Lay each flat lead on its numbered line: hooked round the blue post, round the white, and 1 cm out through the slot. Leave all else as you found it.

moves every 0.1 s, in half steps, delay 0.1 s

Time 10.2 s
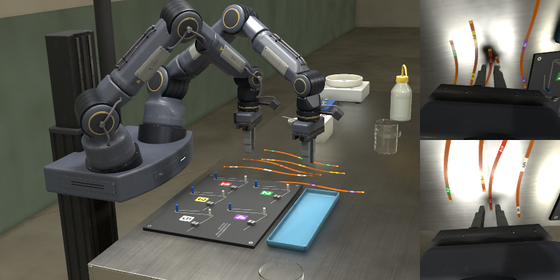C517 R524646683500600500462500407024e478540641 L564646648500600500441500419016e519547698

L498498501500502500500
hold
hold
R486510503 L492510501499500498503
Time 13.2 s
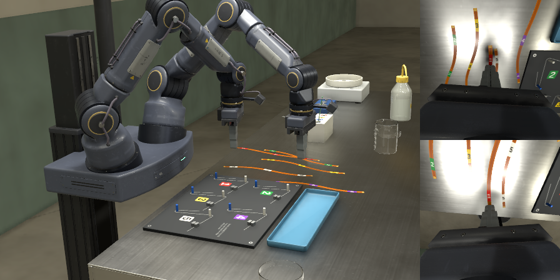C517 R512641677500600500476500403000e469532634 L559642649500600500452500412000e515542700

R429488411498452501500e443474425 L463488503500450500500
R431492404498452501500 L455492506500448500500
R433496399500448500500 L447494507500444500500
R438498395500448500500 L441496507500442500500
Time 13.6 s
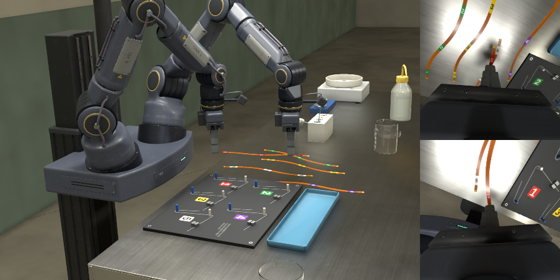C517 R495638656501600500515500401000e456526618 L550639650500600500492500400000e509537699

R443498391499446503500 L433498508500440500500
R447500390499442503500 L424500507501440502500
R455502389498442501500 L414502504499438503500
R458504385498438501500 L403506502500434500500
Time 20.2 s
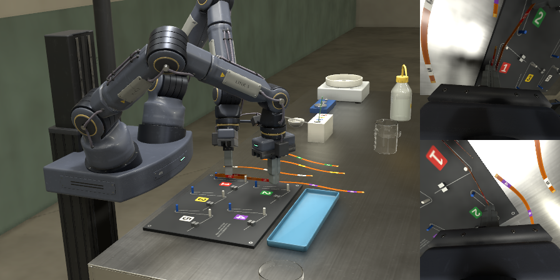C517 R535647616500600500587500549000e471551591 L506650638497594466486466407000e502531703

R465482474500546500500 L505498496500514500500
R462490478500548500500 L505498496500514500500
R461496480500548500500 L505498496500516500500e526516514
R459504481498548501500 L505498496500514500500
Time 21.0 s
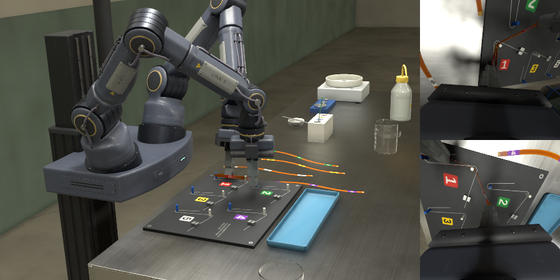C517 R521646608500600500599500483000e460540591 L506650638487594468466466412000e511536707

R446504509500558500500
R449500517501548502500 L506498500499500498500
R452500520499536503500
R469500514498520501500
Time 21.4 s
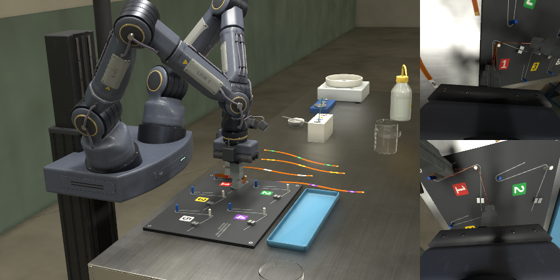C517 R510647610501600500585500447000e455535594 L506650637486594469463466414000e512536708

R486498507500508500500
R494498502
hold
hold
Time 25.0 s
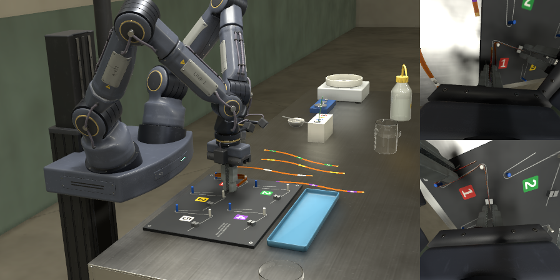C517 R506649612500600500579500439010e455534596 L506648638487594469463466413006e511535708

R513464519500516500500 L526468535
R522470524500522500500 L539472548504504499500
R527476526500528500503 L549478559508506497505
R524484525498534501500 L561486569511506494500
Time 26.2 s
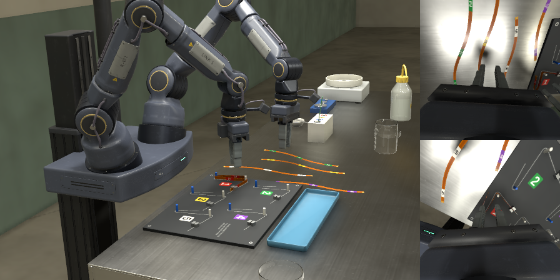C517 R511640634501600500528499404022e458529611 L549640668494599490451489414022e515536727

R510500615500534500503 L576500481510506492500e535538462
R522498618500532500500 L562498477509506495500e530538466
R531498619502532499500 L551498477507506495500
R541500613502532499500 L540500477503506497500
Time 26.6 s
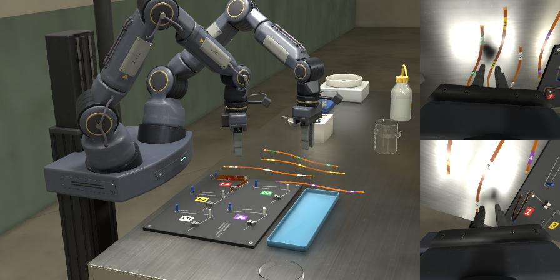C517 R515640661500600499501499400025e464529626 L567640665499600499447498415022e522544719

R551502611502532499500e549536576 L533502479501506497500
R559508608500534500500e551546575 L525508487499506498500
R564514600500534500500e547554576 L519512495499506498500
R568518592502532499500 L518516504499506498500
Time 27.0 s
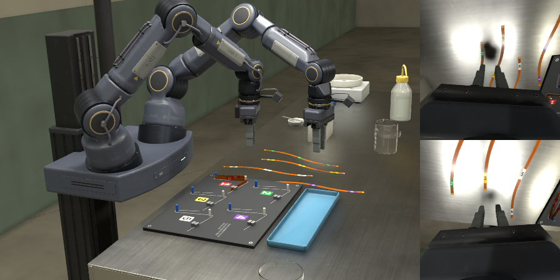C517 R526641685499600499476499403025e474537643 L574642661500600500443500418022e526549714

R566518582501532497500 L516518509500504500500
R556516565501528497500 L515516512500504500500
R539512543501520497500 L512512515
R523508521502512499500 L506506511
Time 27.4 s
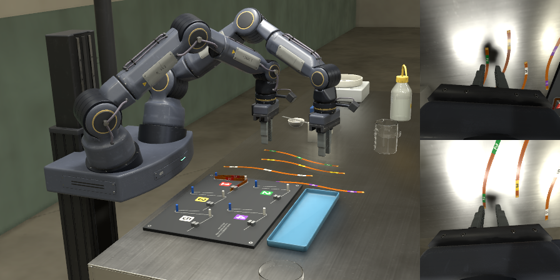C517 R540645701500600500455499411025e482550659 L578645664500600500440500420022e528553714

R510502509 L501502504500502500500
R503500501499502498500
hold
hold
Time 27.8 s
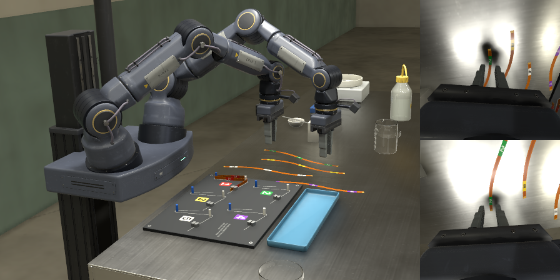C517 R542646703500600500452500413025e484554662 L579646665500600500439499421022e529554715

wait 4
R497496497 L497498497
hold
hold
hold
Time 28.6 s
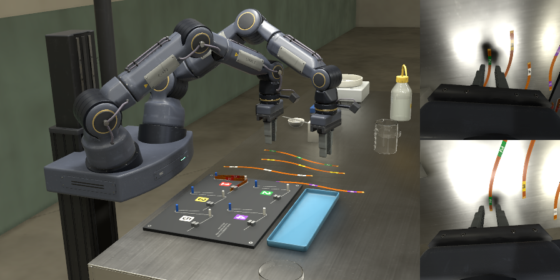C517 R542646703500600500452500413025e484554662 L579646664500600500439499420022e529554715

R486510503 L489508504
R476520509 L480518509
R474524510 L479522512
R479522508 L484522508
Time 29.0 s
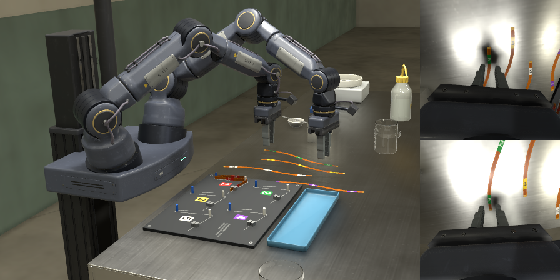C517 R540648704500600499452500412025e483554663 L577648665500600500439500421022e529553715

R486522503 L491522503
R494518500 L496518501
L498510501502502499500
R497502499 L497502499
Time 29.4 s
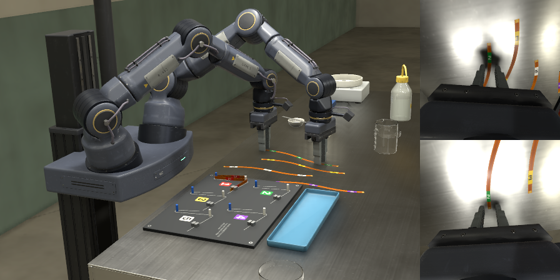C517 R537653705500600499452500413025e483554664 L576653667500600500439499420022e529554716

L497500499499500498503
R497502499501500502475 L497500499499500498478
L497498499500500500500
R497500499500500500500
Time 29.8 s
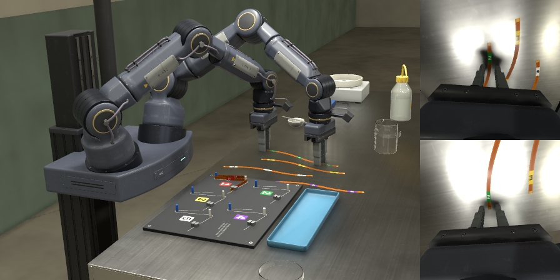C517 R537653705500600500452500413025e484555664 L575653667501600500439500421022e529554716

hold
hold
hold
hold
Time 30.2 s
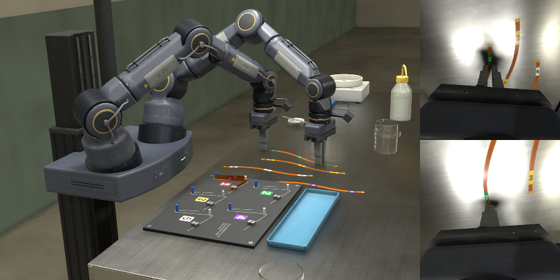C517 R537653705500600500452500412000e484554663 L575653667500600500439500421001e529554716

hold
hold
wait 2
R497482497 L497480499
R493462494500498500500 L497464497500498500500
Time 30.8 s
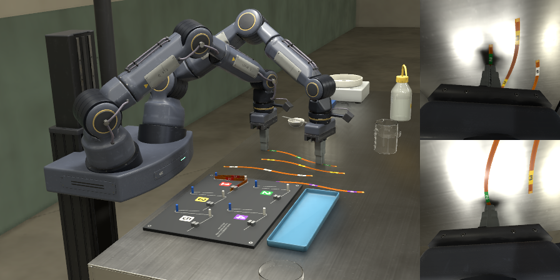C517 R537653705500600500452500413000e484555664 L575653667500600500439500421001e529554716

R487454488500494500500 L497458492500494500500
R480460475500488500500 L498462488500490500500
R470464453500480500500 L496464482500480500500
R457466435500474500500 L494466477500472500500
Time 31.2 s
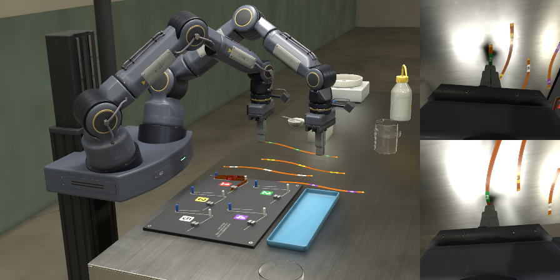C517 R535645702500600500456500410000e481548660 L575646665500600500442500418001e527551716

R448470415500466500500 L489472474500466500500
R443480404500462500500 L485482471500462500500
R442488393500458500500 L483488470500458500500
R445492390500458500500 L480492473500456500500
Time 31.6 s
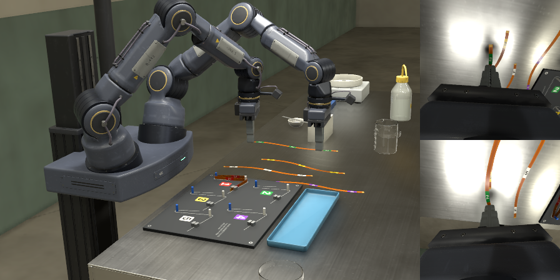C517 R525639685500600500479500402000e473536645 L574640660500600500464500407001e524548712

R449494383498456501500 L473494474500456500500
R452496387499456503500 L470496475500458500500
R456496384499456503500 L465496474500456500500
R459498381500456500500 L461496476500454500500e484488485
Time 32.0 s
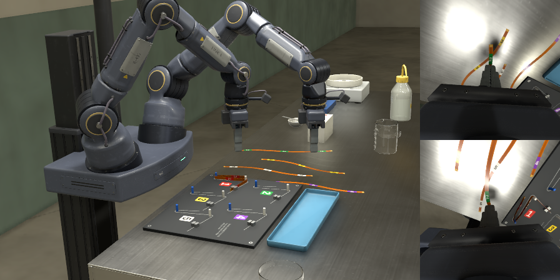C517 R513638657500600500516500401000e464529626 L568639654500600500501500400001e521546707

R466498383500456500500 L455498476500456500500
R469500381498454501500 L452500475500454500500
R473502380498454501500 L447502472500452500500
R476502381500452500500 L440502471500454500500
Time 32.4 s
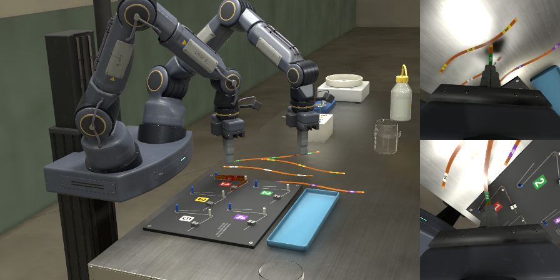C517 R506638631500600500548500412000e454527609 L558639648500600500535500406000e517543703

R481504379500450500500 L433504469498452501500
R484506376498450501500 L430504466498450501500
R488506379498450501500 L424506462500448500500
R490506380498448501500 L419508459500448500500
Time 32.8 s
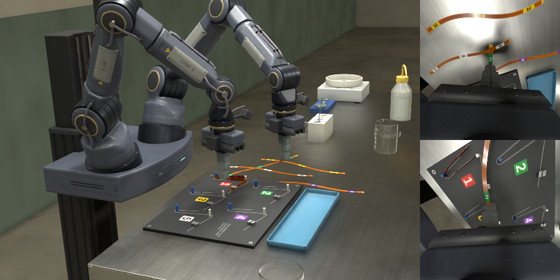C517 R503639608500600501573500432000e445529597 L546640642500600500563500422000e509539697

R495506387499450498500 L418508457500450500500
R498506403499456498500 L425506459500456500500
R502504431498466501500 L442504470500468500500
R502502459498478501500 L463502481500478500500
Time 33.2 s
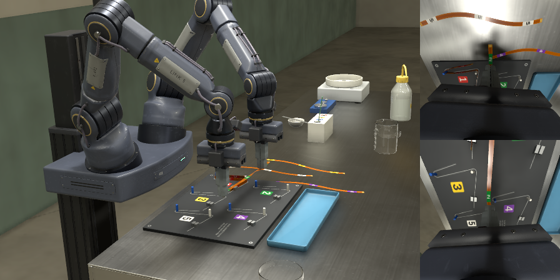C517 R502641581500600501594500465000e440533587 L528642631500600500588500452000e499536688

R501500480 L482500492
R501500496499496498500
R499498503
hold
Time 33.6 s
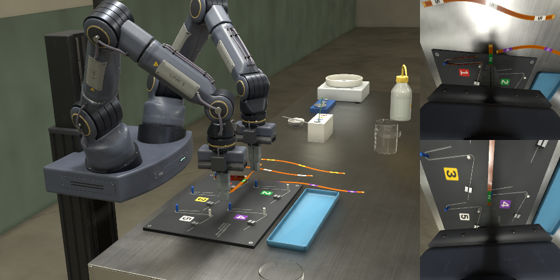C517 R502642577500600500596500472000e440535585 L524642629500600500591500459000e496536685

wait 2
R499498504 L499500504
L503500508
R499498504
hold
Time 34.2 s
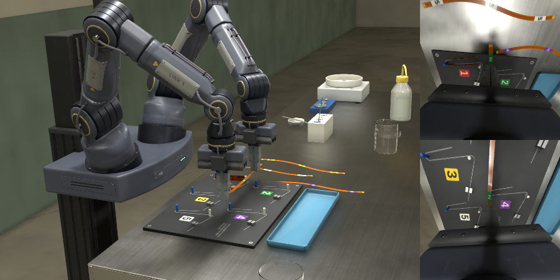C517 R502641577500600500596500472000e440535585 L525643629500600500591500458000e496536685

hold
R501510502 L499518503504500499500
R503520503498496501500 L499536503509500497500
R508518499498490501500 L503538501511500496500
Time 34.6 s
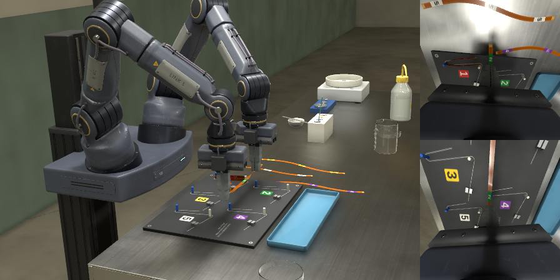C517 R502642578501600500596500472000e441535585 L525644630501600501591500458000e497537684

R518510496500484500500 L506528500507504495500
R535506491500480500500e523528481 L510514498505516496500e510518486
R550504486500476500500 L513506495505526496500e512516493
R556502484500472500500 L514502493503534497500
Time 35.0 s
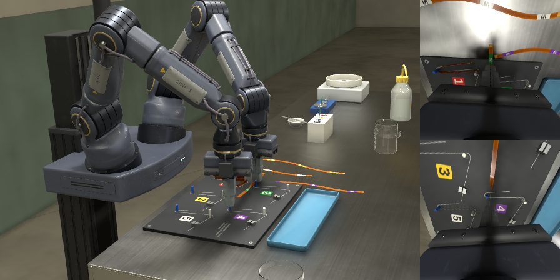C517 R505645577500600500598500481000e445539582 L526650629503600507590500456000e497541679

R558498489500472500500 L512498493501542497500
R571490495498470501500 L510496492500548500500
R584484501497468499500 L510498492500550500500
R594480512499466498500 L509500490497554499500
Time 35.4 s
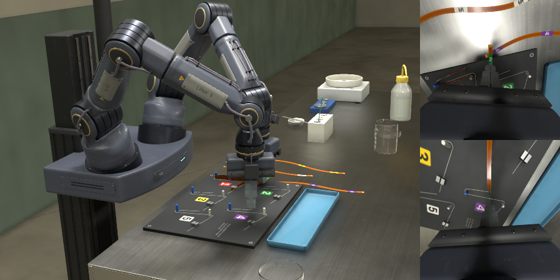C517 R518646574499600501600501501000e453547580 L529651627507599508574500433000e500543679

R595478521500466500500 L507498489497552499500
R591480535500468500500 L505496490495552498500
R586484543499468498500 L505498490490552495500
R581488553499466498500 L504498488485554495500
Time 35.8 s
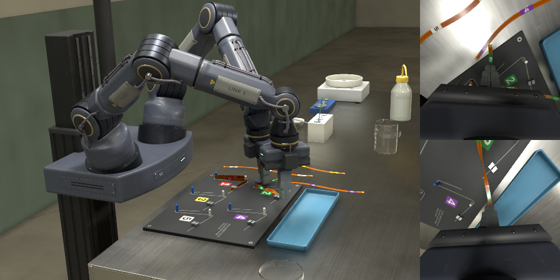C517 R541641577499600500596501529000e467556583 L531651624510599502538498407000e503544681

R576494562499466498500 L502496489484552497500
R572496574499466498500 L501496491482544498500
R560496578500466500500 L500498494483532500500
R548498578500466500500 L499496496483518500500
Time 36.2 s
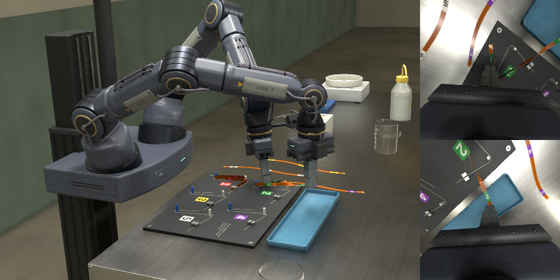C517 R558640590500600500585500553000e481564592 L532650621510599486501486401000e507542688

R535502568499466498500 L498496501484506502500
R523506551499470498500 L498498501484502502500
R515514535499476498500 L498498501484502504500
R509522520500482500500 L498498501487500505500
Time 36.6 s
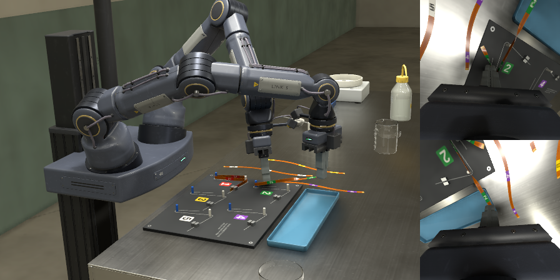C517 R566640605500600500569500572000e489569601 L532650621508596474492474404000e511542693

R505528507500490500500 L498498501489500506500
R498522490499500498500 L500498500493500505500
R494516477499512498500 L501498502498502505500
R488508466500528500500 L500498500499504504500
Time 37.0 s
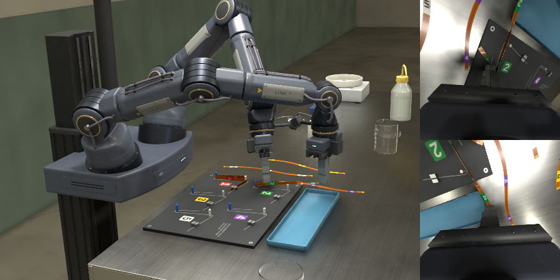C517 R568645607500600500563500578000e491573602 L532650621504594466493467406000e514543698

R482504462500540500500 L500500500499506504500
R475500462500548500500 L499500498499510504500
R468498460500552500500 L499498498501514502500
R464498464500556500500 L499498498501516502500
